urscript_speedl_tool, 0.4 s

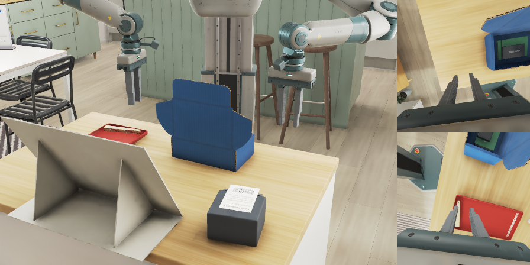R -232 533 1515, -1 100 -3, -34 -4 -94, 34. L 264 533 1293, 0 100 0, -87 0 49, 34. Base. Camera 674, -1 40 92, 100 2 0

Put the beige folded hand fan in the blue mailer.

speedl(in_tool([-0.170, -0.023, 0.056, 0.07, 0.00, -0.09]), a=5) # right
rq_move(187) # right
speedl(in_tool([0.000, 0.002, -0.001, 0.00, 0.00, 0.00]), a=5) # left
rq_move(187) # left
set_base([0.000, 0.000, 0.000])
